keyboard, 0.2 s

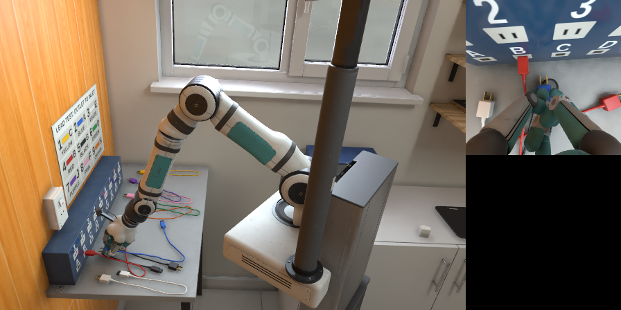R -381 911 964, -57 82 3, 70 46 54, 18, tips 0 24 108, -22 10 82, 13 12 146, 4 -8 129, -13 -6 144. Base. Camera 944, 3 48 88, 100 -5 0

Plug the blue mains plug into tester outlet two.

> d14 r11 k2 l1 x4
